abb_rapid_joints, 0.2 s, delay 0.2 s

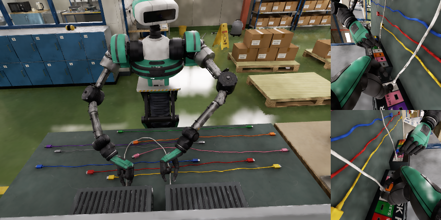R joints 39 34 -48 71 85 -37 -101, 610 -153 46, 66 1 -75, -1 100 1, 0, tips 15 37 125, 16 59 126, 7 45 64, -10 43 57, -22 42 52. L joints 69 33 -97 78 65 -11 -50, 603 44 64, 71 0 -70, 1 100 1, 11, tips 16 -28 124, 15 -65 125, 7 -43 74, -10 -40 66, -21 -39 60. Torso joints 337. Base. Camera 1079 38 795, -81 0 -59, 2 100 -3
T_ROB_R: MoveAbsJ [39.4,34.5,-47.9,71.3,85.3,-36.7,-101.5], vmax, fine, tool0;
T_ROB_R: g_MoveTo 0.0;
T_ROB_R: Set_thumb [15.1,36.8,124.6];
T_ROB_R: Set_index [16.0,58.5,126.3];
T_ROB_R: Set_middle [6.7,45.1,63.9];
T_ROB_R: Set_ring [-9.9,42.6,57.1];
T_ROB_R: Set_little [-21.9,41.6,51.8];
T_ROB_L: MoveAbsJ [68.7,33.0,-97.3,77.5,64.7,-11.0,-49.7], vmax, fine, tool0;
T_ROB_L: g_MoveTo 11.3;
T_ROB_L: Set_thumb [15.6,-28.1,124.3];
T_ROB_L: Set_index [14.9,-65.3,125.3];
T_ROB_L: Set_middle [6.6,-43.4,74.1];
T_ROB_L: Set_ring [-9.6,-40.0,66.0];
T_ROB_L: Set_little [-21.0,-38.7,59.8];
Set_torso [336.7];
Set_base [0.0,0.0,0.0];

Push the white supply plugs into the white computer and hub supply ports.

T_ROB_R: MoveAbsJ [40.8,32.6,-47.5,67.9,86.4,-37.8,-103.5], vmax, fine, tool0;
T_ROB_R: Set_thumb [16.6,47.1,121.6];
T_ROB_R: Set_index [17.1,47.4,122.3];
T_ROB_R: Set_middle [6.7,45.0,63.5];
T_ROB_R: Set_ring [-10.7,42.9,56.0];
T_ROB_R: Set_little [-21.6,41.8,51.5];
T_ROB_L: MoveAbsJ [68.8,33.0,-97.4,77.5,64.8,-11.0,-49.8], vmax, fine, tool0;
T_ROB_L: g_MoveTo 11.5;
T_ROB_L: Set_thumb [15.5,-28.2,124.3];
T_ROB_L: Set_index [14.6,-65.0,125.2];
T_ROB_L: Set_middle [6.5,-43.5,74.3];
T_ROB_L: Set_ring [-9.7,-40.0,66.0];
T_ROB_L: Set_little [-20.8,-38.6,59.9];
